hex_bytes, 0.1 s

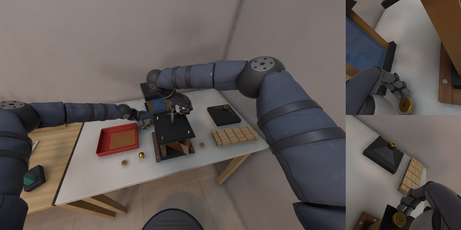R 39 408 429, 0 100 0, 99 0 13, 31, tips 15 23 124, 23 69 125, 6 70 125, -10 40 66, -21 39 60. L -157 574 482, 0 100 2, -63 2 -78, 34, tips 15 -22 125, 24 -71 126, 6 -72 125, -9 -40 66, -21 -39 59. Base. Head 0 45. Camera 590, 0 70 71, 100 0 0

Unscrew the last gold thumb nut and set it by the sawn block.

8018008077FE7F9A81BAD7FD82C7FE8007CC8008007C8802800800800800800800800800800800800800A1A7FC7FB7ED800800800800800800800800800800800800800800800800800
